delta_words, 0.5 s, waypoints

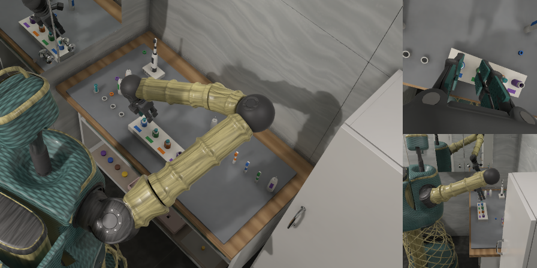R -17 1547 1130, 25 94 22, 76 -5 -65, 34. Base. Camera 1688, 10 82 56, 99 -13 0

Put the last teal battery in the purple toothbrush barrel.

R left 112 down 1 away 93 ccw 37 tipleft 4 B500500500
